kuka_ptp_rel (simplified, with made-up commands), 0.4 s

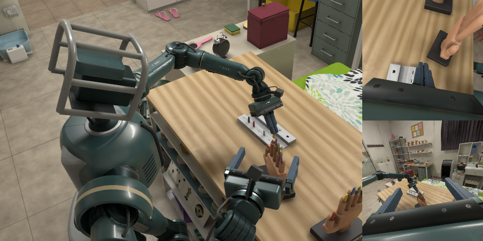R joints 50 85 -23 125 -40 34 -41, 411 -196 1241, 50 86 -7, 86 -49 13, 110. L joints 83 56 -93 85 -67 54 -48, 556 236 900, 24 -54 -81, -92 -40 0, 1. Torso joints 362. Base. Camera 242 -760 1878, -1 75 -66, 99 -7 -10

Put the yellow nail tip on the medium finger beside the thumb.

L: PTP_REL {A1 7.15, A2 -0.94, A3 0.63, A4 10.47, A5 -0.67, A6 4.57, A7 7.25}
L: GRIP(0.2)
